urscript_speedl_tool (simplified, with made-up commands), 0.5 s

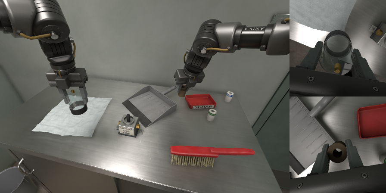R 179 370 563, -6 92 38, 99 0 15, 31. L -255 323 416, 0 100 0, 100 0 0, 58. Camera 509, 0 59 81, 100 0 0

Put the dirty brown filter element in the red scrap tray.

right: speedl(in_tool([0.034, 0.181, 0.085, -0.11, 0.01, 0.25]), a=5)
right: rq_move(198)
left: speedl(in_tool([0.000, 0.000, 0.000, 0.00, 0.00, 0.00]), a=5)
left: rq_move(138)
